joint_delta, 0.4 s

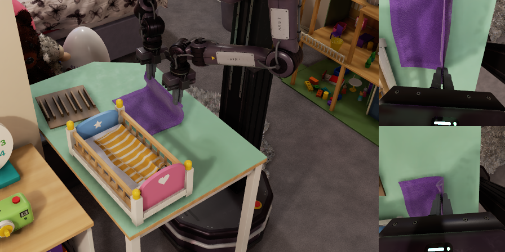R joints -22 52 -41 113 -26 -55 -2, 191 -210 825, 6 0 -100, -99 9 -6, 4. L joints -5 16 -67 96 4 -77 -31, 203 -30 825, 5 0 -100, -99 8 -6, 4. Torso joints 916. Base. Camera 1088 1102 1964, -48 -58 -66, -79 62 4

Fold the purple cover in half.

R576445524425451509483496 L542452558421464530474496
